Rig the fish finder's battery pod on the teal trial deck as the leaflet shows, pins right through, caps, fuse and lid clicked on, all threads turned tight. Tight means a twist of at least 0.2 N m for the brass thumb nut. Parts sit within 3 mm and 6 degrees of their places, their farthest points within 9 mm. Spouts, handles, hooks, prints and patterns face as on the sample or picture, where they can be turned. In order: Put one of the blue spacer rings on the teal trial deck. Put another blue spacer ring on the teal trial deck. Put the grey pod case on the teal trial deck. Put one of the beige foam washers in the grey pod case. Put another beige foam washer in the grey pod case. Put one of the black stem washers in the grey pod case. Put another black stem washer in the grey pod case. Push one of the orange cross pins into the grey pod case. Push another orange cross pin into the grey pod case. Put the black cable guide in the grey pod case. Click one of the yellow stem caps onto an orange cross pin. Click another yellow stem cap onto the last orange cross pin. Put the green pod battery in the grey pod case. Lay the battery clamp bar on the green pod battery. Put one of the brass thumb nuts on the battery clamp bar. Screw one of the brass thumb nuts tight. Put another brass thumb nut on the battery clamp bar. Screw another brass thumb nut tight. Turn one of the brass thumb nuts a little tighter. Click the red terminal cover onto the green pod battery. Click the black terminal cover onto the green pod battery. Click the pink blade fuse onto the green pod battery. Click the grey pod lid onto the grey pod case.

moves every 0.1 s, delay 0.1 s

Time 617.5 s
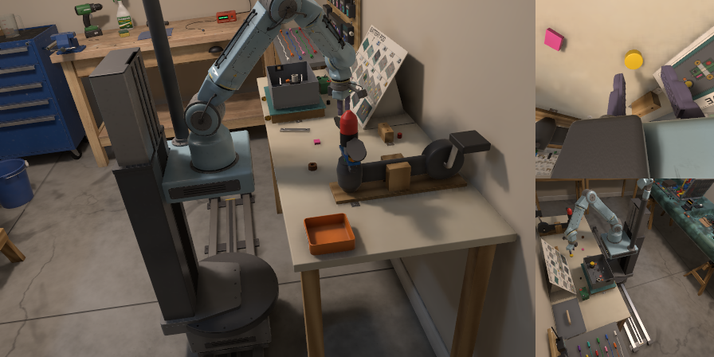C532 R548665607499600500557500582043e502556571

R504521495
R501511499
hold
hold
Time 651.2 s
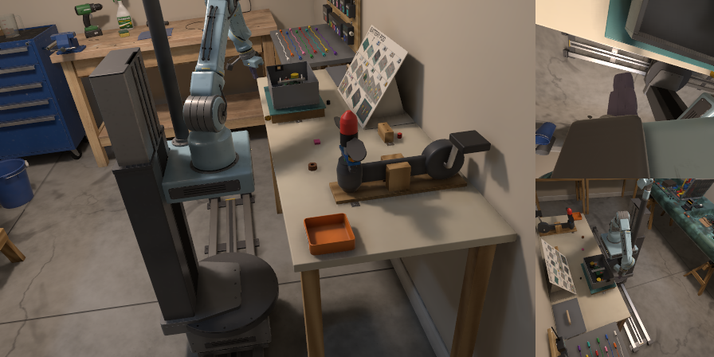C532 R470656710523597504555491417000e453560640

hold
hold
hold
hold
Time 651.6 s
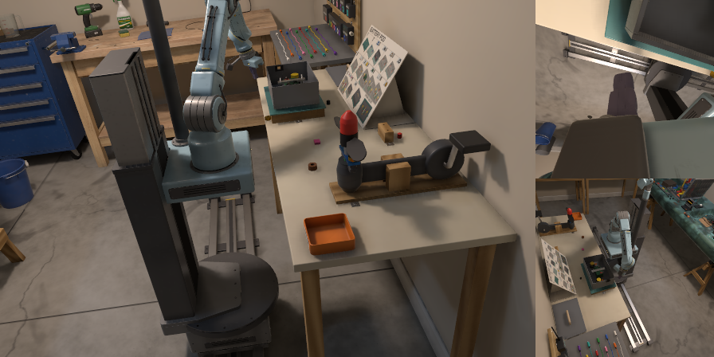C532 R470656710523597504555491417000e453560640

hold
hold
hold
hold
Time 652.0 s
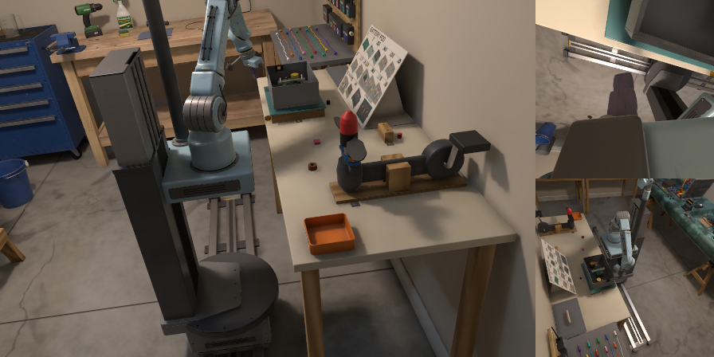C532 R470656710523597504555491417000e453560640

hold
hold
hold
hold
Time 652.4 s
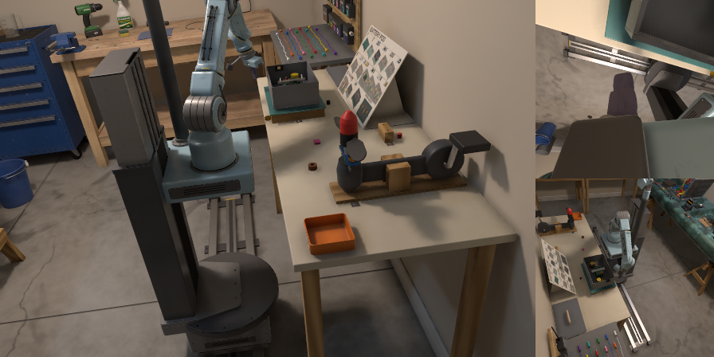C532 R470656710523597504555491417000e453560640

hold
R493499496497502506536
R484497491494504514500
R477496486491505521500
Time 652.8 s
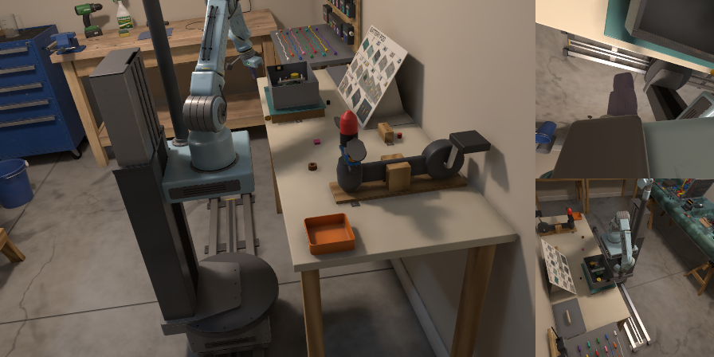C532 R469656709519598502554491416000e454561640

R471495483489506526500
R468493483488507529500
R469492484488507528500
R476494487491506522500
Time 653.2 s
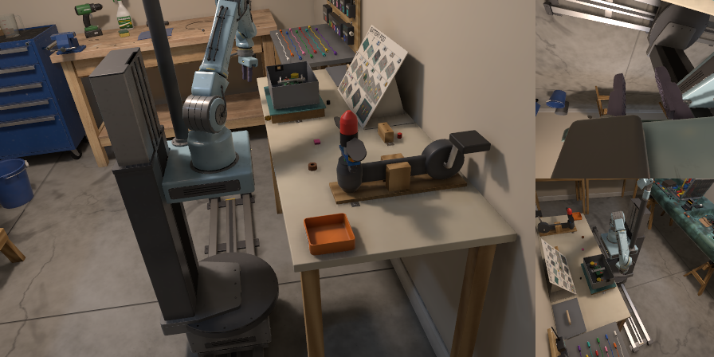C532 R457654703482598487548497412036e464562639

R482496490494504516500
R490498495496502509500
R497499499
R500500500500500501500
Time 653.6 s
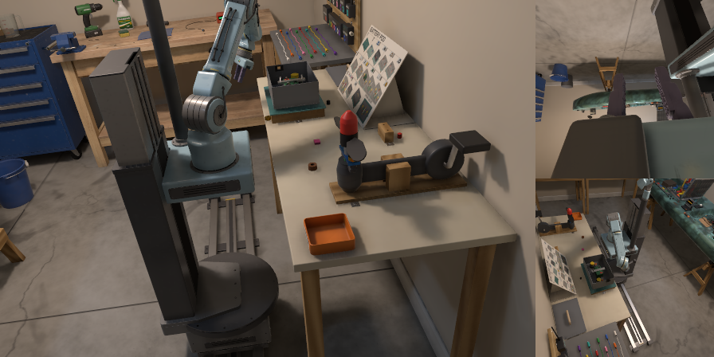C532 R449652699458589480542499409036e469565638

hold
R500501500500501500500
R497506499500506498500
R495513497500511496500
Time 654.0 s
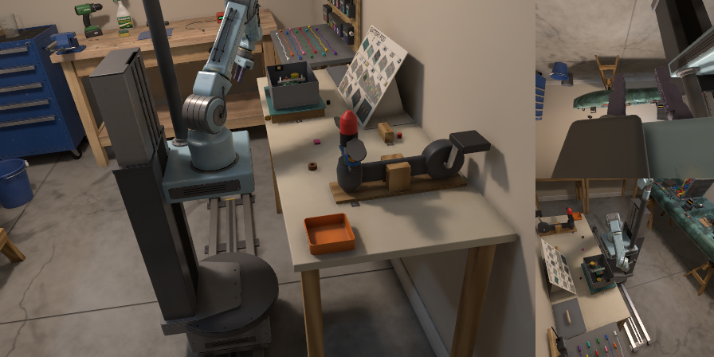C532 R449652699458588480542500409036e470565638

R491521495499518494500
R489527494499524492500
R488530494499528491500
R488531494499529490500
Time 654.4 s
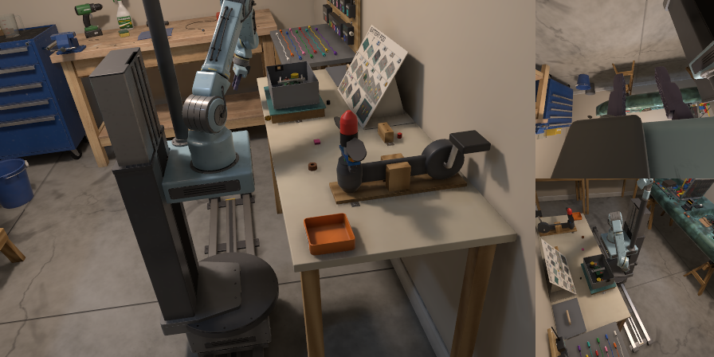C532 R445661697462592490516496401036e465562638

R488532493499529490500
R488532493500529490500
R490530493500528491500
R490527493499526492500
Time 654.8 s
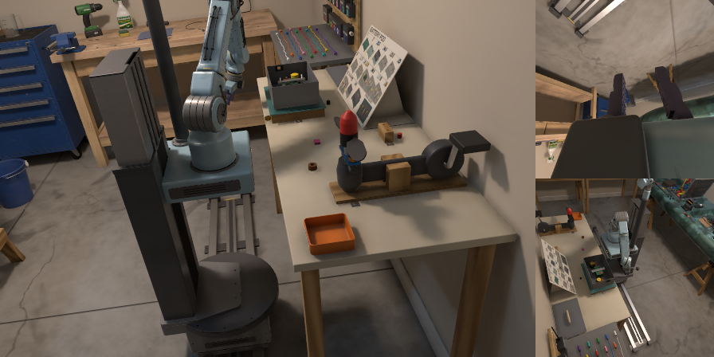C532 R440675694475597503472496404036e454561641

R493521495499519493500
R495515496500513495500
R498506498
R500501499500502499500
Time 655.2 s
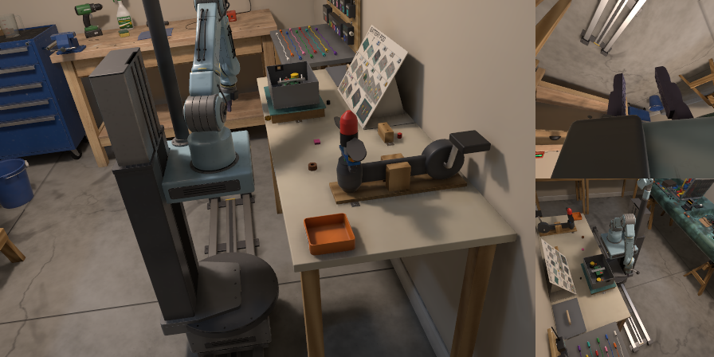C532 R437684691487599509444500417036e442563645

hold
hold
hold
R500502500
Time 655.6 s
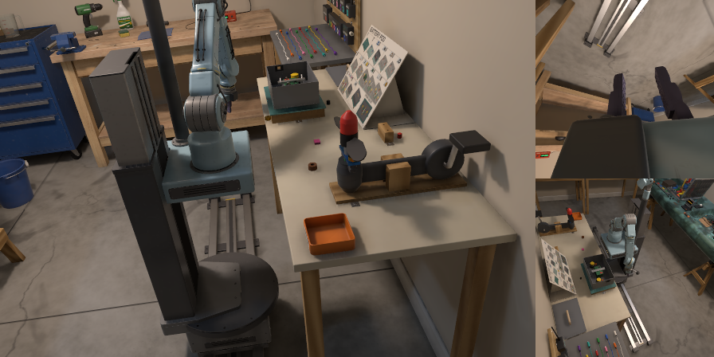C532 R437685691488599509442500418036e441563645

R500505500e503505500
R500508500e503509499
R500511500e501512499
R499513500e499514500
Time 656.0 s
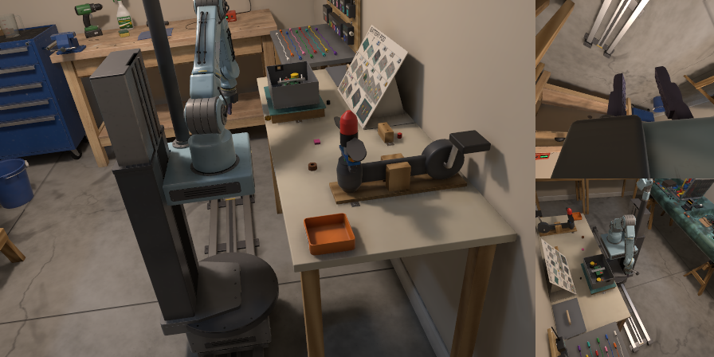C532 R437688691488599509442500418036e442566645

R500517500e499517500
R500520500e500520500
R500523500e501522501
R500525500e501523503
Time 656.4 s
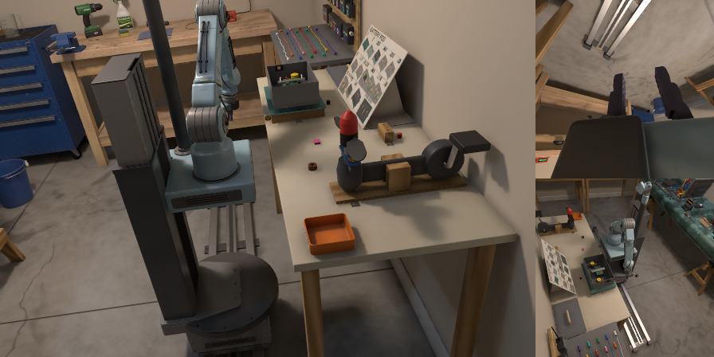C532 R437696691488599509442500418036e442573646

R500524500e501522502
R500521501e500521501
R500519500e500520500
R500519500e500519500
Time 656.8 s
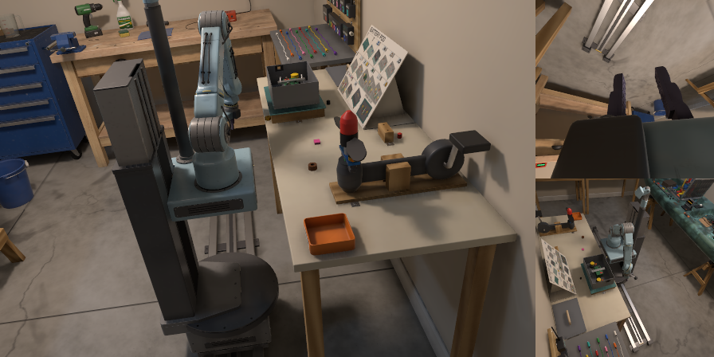C532 R437706691488599509442500418036e442583646

R500519500e500519499
R500521500e500521500
R500520500e500520500
R500519500e500519499
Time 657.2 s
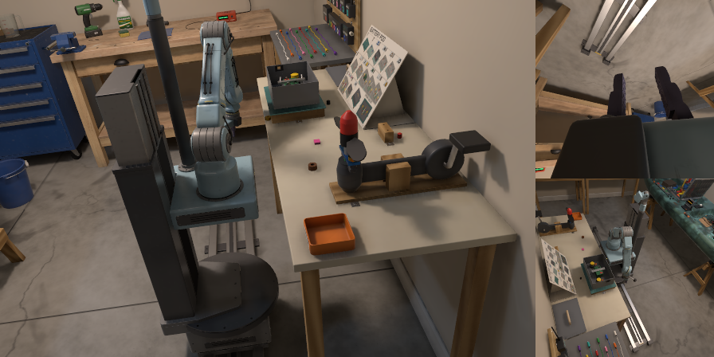C532 R437715691488599509442500418036e442592646

R500520500e500520499
R500521500e500521500
R500521500e500521500
R500521500e500521500
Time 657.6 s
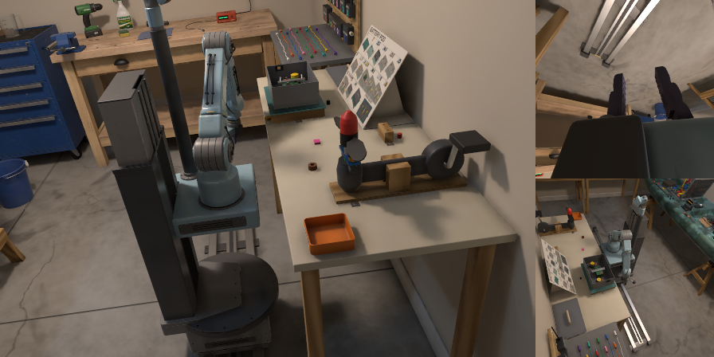C532 R437724691488599509442500418036e442601646

R500520500e500520500
R500520500e500520500
R500519500e500519500
R500519500e500519500
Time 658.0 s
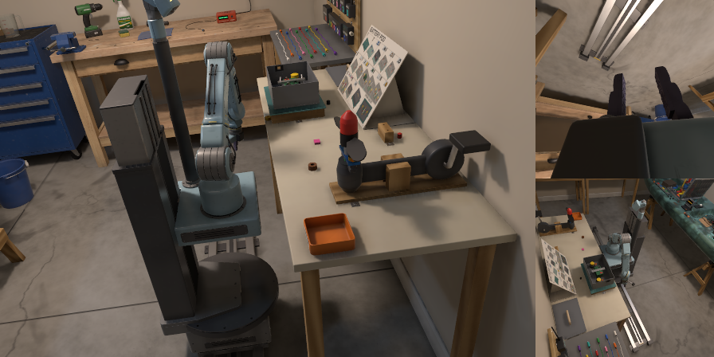C532 R437734691488599509442500418036e442612646

R500519500e500519500
R500519500e500520500
R500520500e500520500
R500519500e500519500
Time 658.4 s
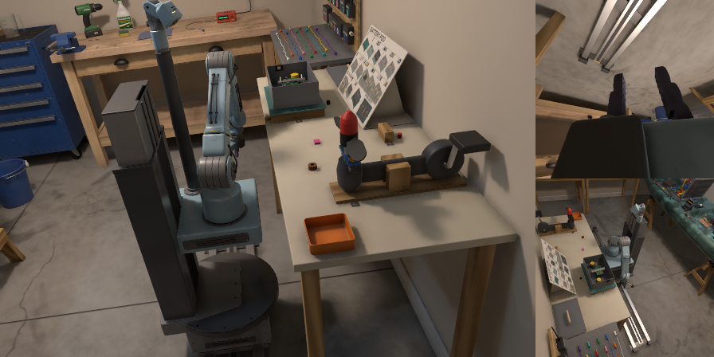C532 R437742691488599509442500418036e442619646

R500519500e500519500
R500521500e500520500
R500520500e500520500
R500520500e500520500
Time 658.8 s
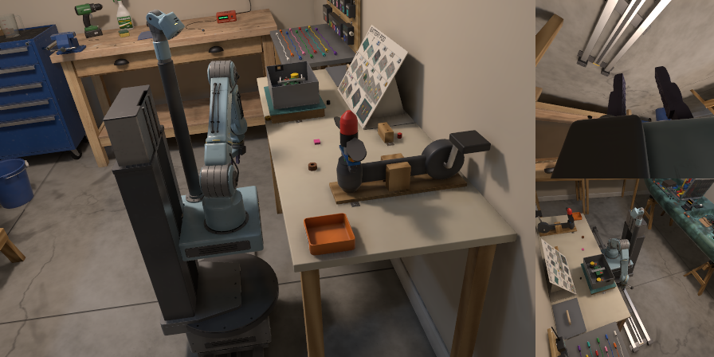C532 R437751691488599509442500418036e442627646

R500519500e500519499
R500520500e500520500
R500520500e500520500
R500520500e500520500
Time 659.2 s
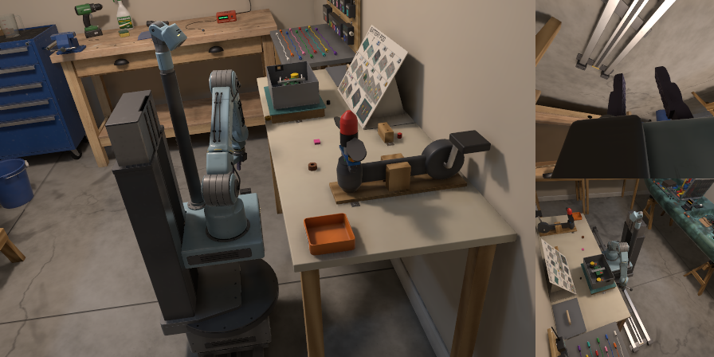C532 R437759691488599509442500418036e442636646

R500519500e499520500
R500519500e500520500
R500521500e500521500
R500522500e500521500
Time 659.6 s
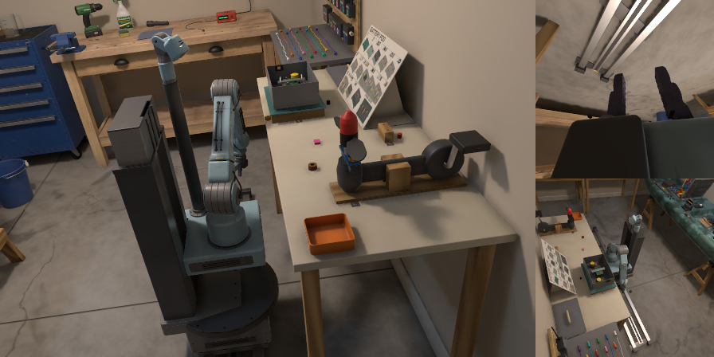C532 R437768691488599509442500418036e442645646

R500520500e500520500
R500519500e500519500
R500519500e500519500
R500518500e500519499
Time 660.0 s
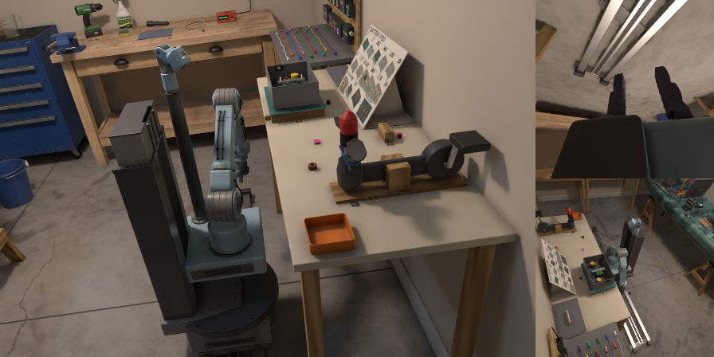C532 R437777691488599509442500418036e442654646

R500516500e499518497
R500513500e499515497
R500510500e499511498
R500507500e500507500
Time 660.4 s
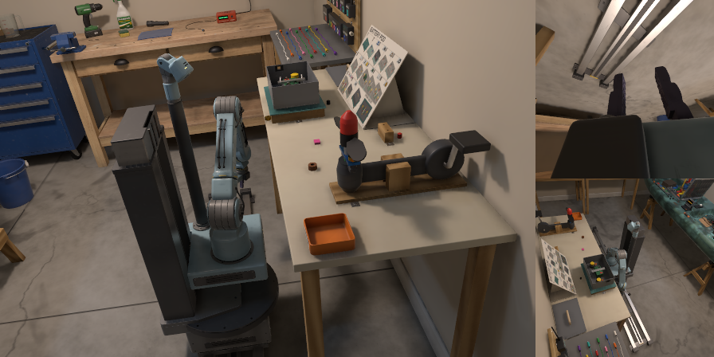C532 R437784691488599509442500418036e442662645

Re500503501
hold
hold
hold
hold
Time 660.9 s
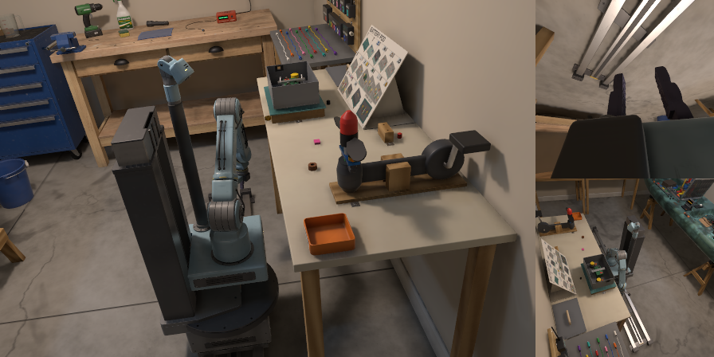C532 R437785691488599509442500418036e442663645

R500503500e500503500
R500510500e500510500
R500518500e500518500
R500523500e501523501
R500527500e501525503
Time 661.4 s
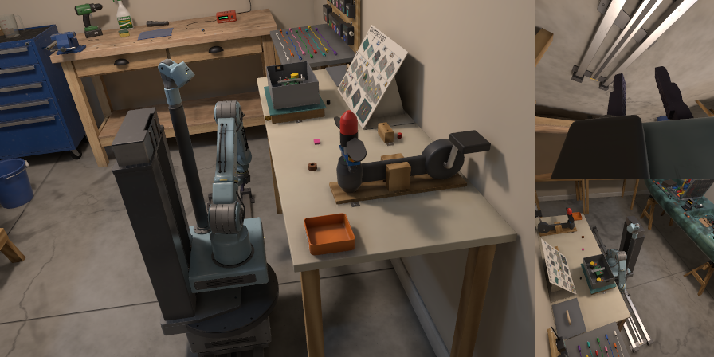C532 R437789691488599509442500418036e442668646

R500526500e501524503
R500521500e500521501
R501519500e500519499
R500519500e500519499
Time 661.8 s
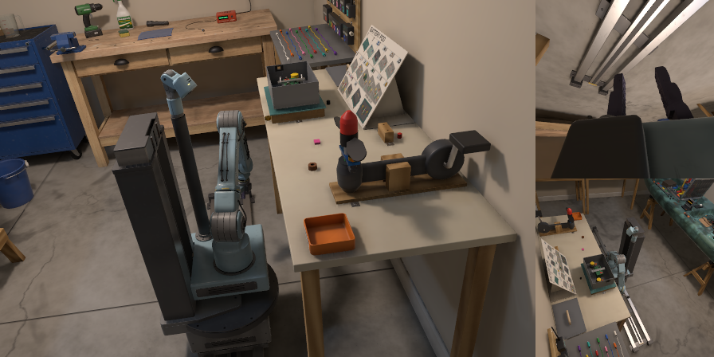C532 R437800691488599509442500418036e442678647

R500517500e500518498
R500512500e499514496
Re499506497
hold
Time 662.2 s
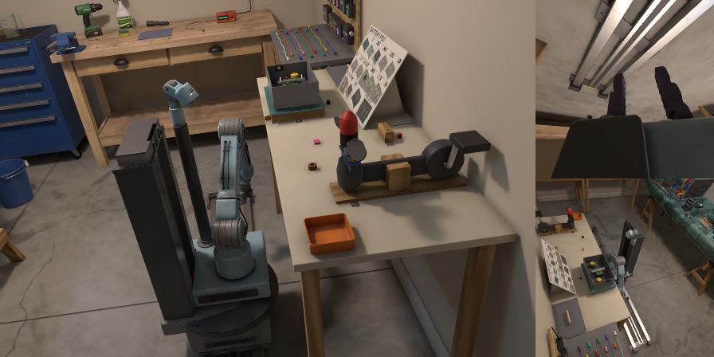C532 R437807691488599509442500418036e442686645

hold
hold
hold
R501509505500498500500
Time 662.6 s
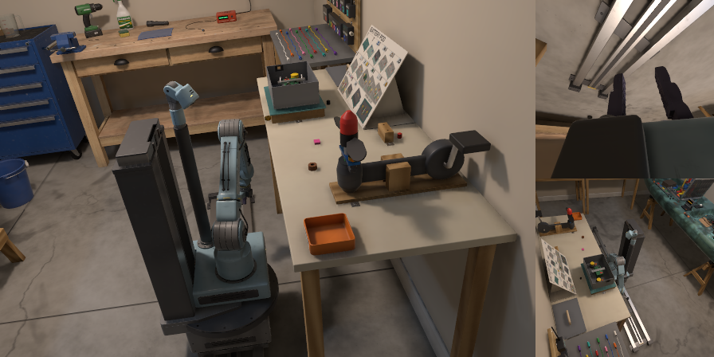C532 R437807691488599509442500418036e442686645

R501520511500496499500
R502531518499494499500
R503538523499492498500
R505545525499491498500
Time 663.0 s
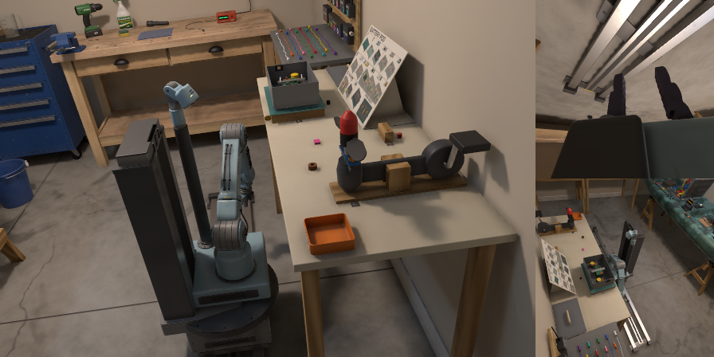C532 R438817697488599507448500414036e442693651

R506546526499491498500
R515543524499491498500
R523541521500490498500
R534534515500490498500
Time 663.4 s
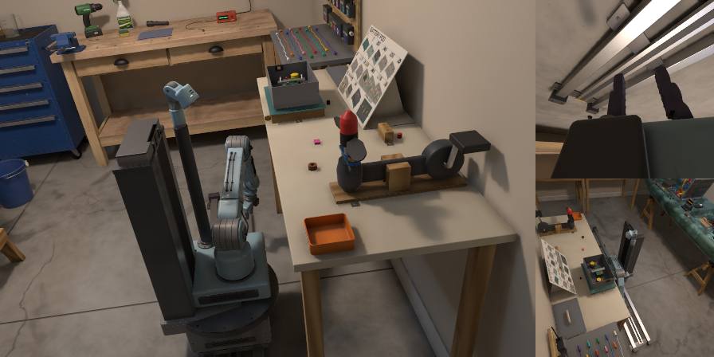C532 R443837708491600503461500408036e444713663

R542526508500491499500
R550517502500492499500
R552510497500493499500
R553507495500494500500
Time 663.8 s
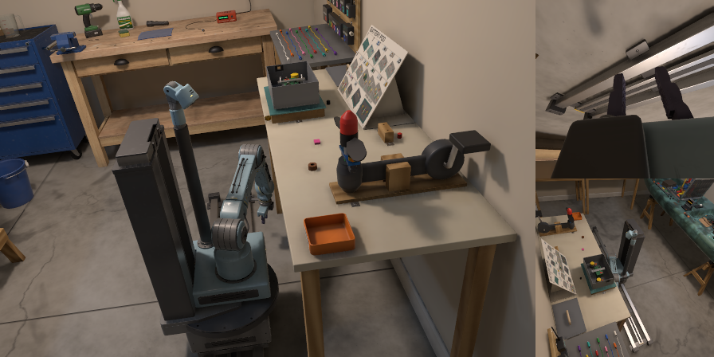C532 R462847710492600502474500403036e456726666

R553506494500494500500
R552505492500494500500
R553505490500494500500
R551506488500495500500
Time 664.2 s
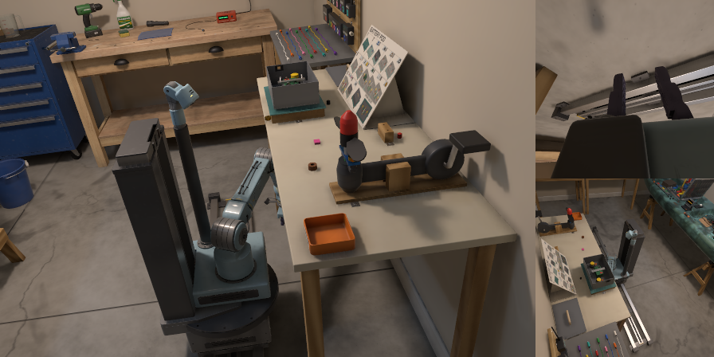C532 R485850707492600501483499401036e473731662

R550506485500495500500
R550505482500495499500
R549505479500495499500
R548505475500495499500
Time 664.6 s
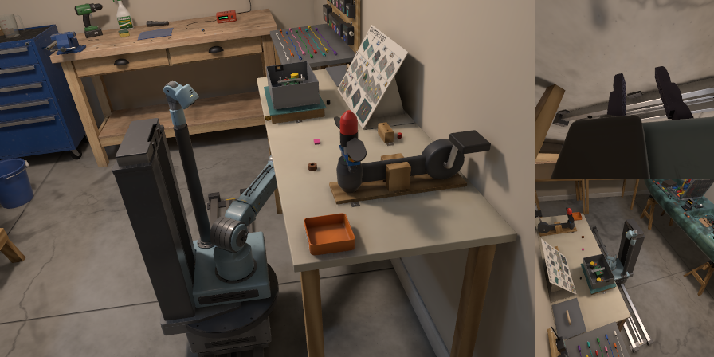C532 R507852699492600500492499400036e487735656

R546505472500496499500
R542505470500497499500
R542505467500497500500e531505474
R539505465500497500500
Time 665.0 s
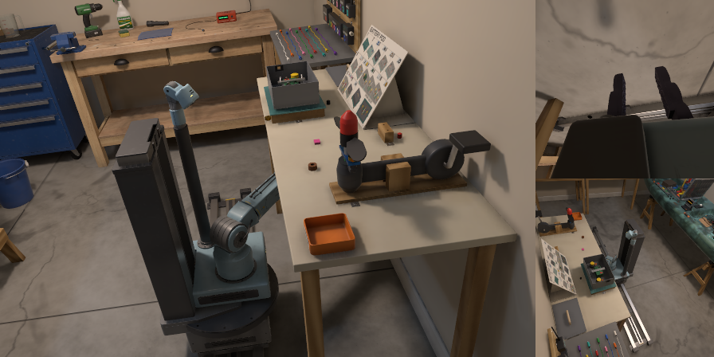C532 R527854686493600499498499400036e500738647

R537505463500497499500
R536504461
R535504460500498499500
R535505460500497498500
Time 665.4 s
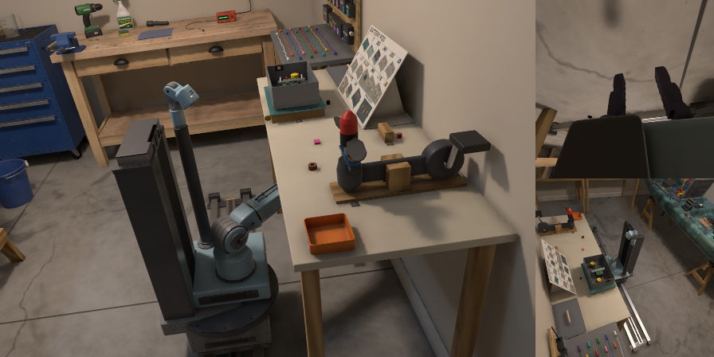C532 R543856669493600499502499400036e512739635

R534505460
R533504458500498499500
R531504457500498499500
R529506455500498498500
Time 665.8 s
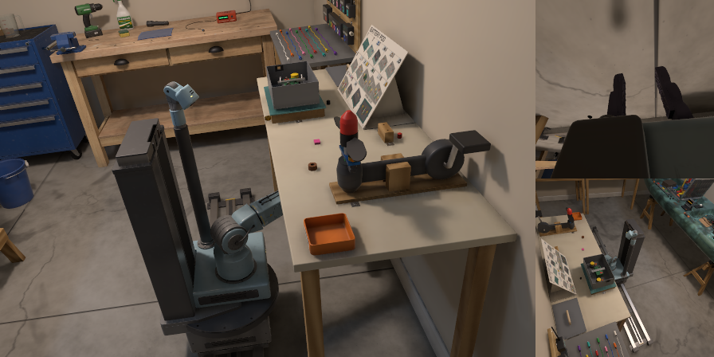C532 R559858648495600499506499400036e524741619

R527506454
R525505453500499498500
R523505452500499498500
R520506450500499498500
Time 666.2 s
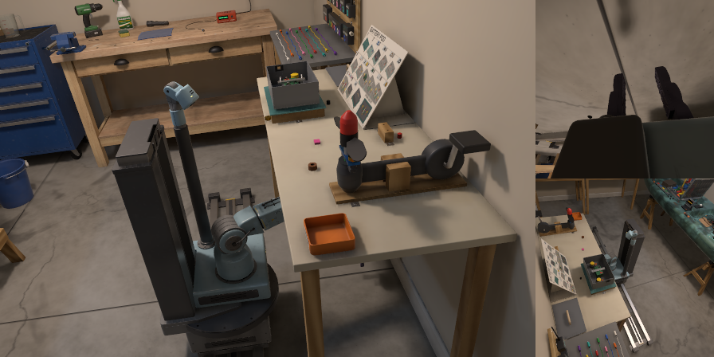C532 R569861630498600499508499400036e529742609

R518506450500499498500
R516505449500499498500
R514505450501500497500
R511506449501500497500
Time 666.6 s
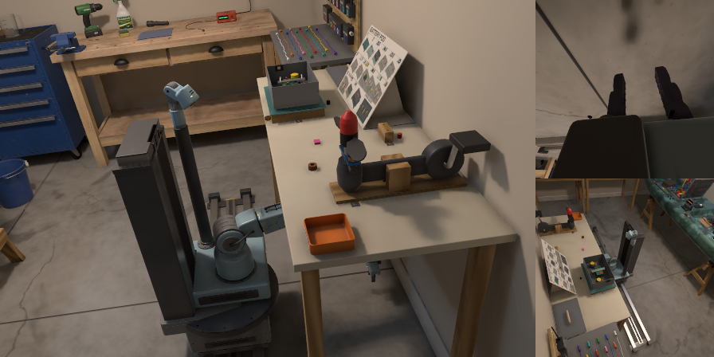C532 R576863607501600499509499400036e534743593

R510506449500500498500
R510506447500500497500
R509506447500500497500
R508506449500500498500e501506458
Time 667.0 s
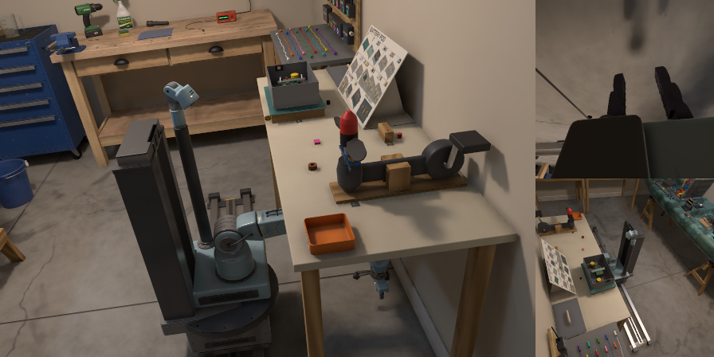C532 R580866584505600500509500400036e536744577

R508505455500500498500
R507504465500501498500
R505503477
R502502488500500499500
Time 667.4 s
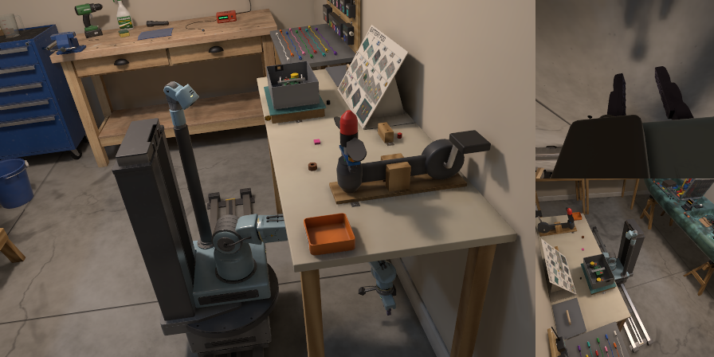C532 R583868566508600500509500400036e536747561

hold
hold
hold
B500502500
B500506500
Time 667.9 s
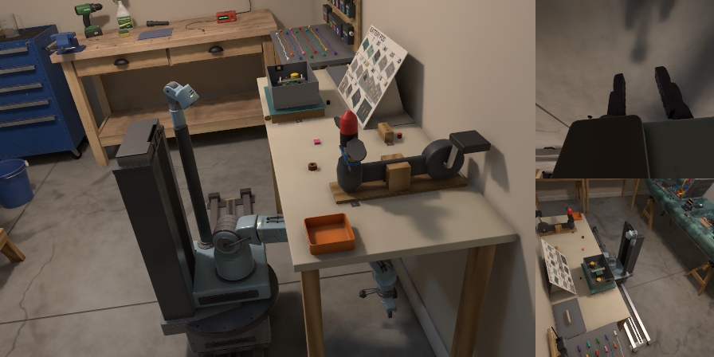C532 R583868565508600500509500400036e536748559

B500513500
B500520500
B500526500
B500532500
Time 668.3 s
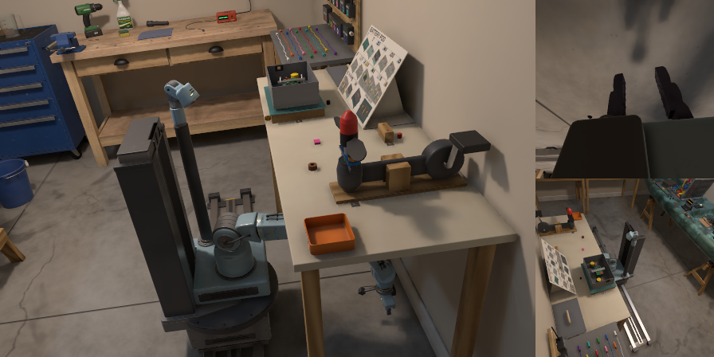C532 R583868570508600500509500400036e535748564

B500538500
B499544500
B499549499
B500554499
